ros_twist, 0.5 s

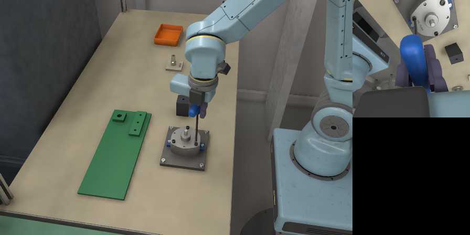R 406 68 169, 0 0 -100, 96 -28 0, 17. Camera 364 688 727, 12 -72 -68, -99 -17 0

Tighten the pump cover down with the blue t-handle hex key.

twist: {linear: {x: -0.001, y: 0.004, z: -0.006}, angular: {x: 0.00, y: 0.00, z: 0.00}}
gripper: {position: 0.000}
